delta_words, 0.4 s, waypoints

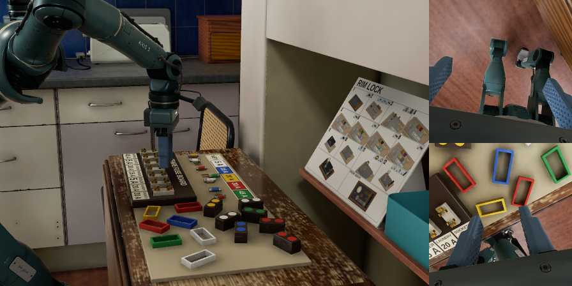R -106 382 1211, 0 100 0, -8 0 -100, 44. L -564 218 1680, 0 100 0, 80 0 -60, 110. Base. Camera 1294, 0 27 96, 100 -1 0

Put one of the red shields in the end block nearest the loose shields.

R left 27 down 57 near 39 cw 26 B500500500
